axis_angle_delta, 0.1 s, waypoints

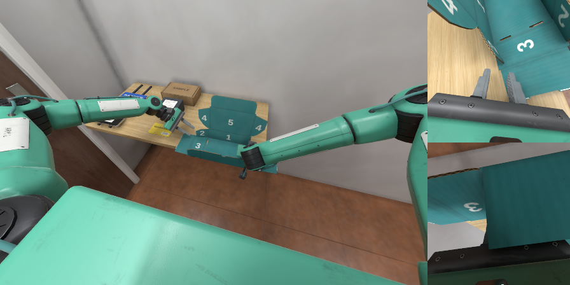R 568 -32 24, 70 2 -72, -2 100 1, 2. L 601 275 37, 11 -73 -68, -83 31 -47, 31. Base. Head 15 51. Camera 126 22 586, 61 16 -78, 26 -97 0

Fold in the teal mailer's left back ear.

right position: 0.1 -0.3 -0.9; rotation: -0.48 -0.85 -0.23 0.8; gripper: 0.0
left position: 1.3 0.5 0.0; rotation: 0.20 -0.82 -0.53 22.8; gripper: 1.0
base: 0.0 0.0 0.0
